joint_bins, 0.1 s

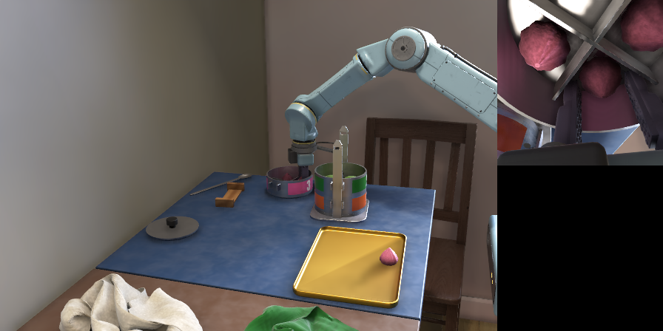R joints 26 55 14 76 -31 60 -50, 654 -194 34, 0 0 -100, 43 -90 0, 38. Torso joints 465. Camera 290 1201 566, 34 -89 -32, -94 -34 -4

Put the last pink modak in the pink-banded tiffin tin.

128 123 128 127 128 134 125 133 128
